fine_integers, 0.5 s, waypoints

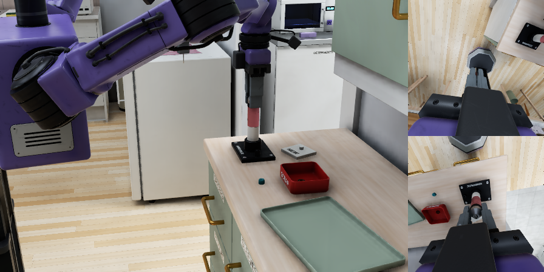R 508 -70 131, 0 -1 -100, 13 99 -1, 27. L 403 157 216, 0 0 -100, 0 -100 0, 5. Base. Camera 90 -1077 467, 26 89 -36, 96 -29 -2
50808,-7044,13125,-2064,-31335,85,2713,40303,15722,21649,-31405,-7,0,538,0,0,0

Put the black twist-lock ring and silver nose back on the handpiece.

50811,-7036,12845,-2068,-31346,66,3712,40288,15719,21660,-31404,-7,-2,0,9,3,2
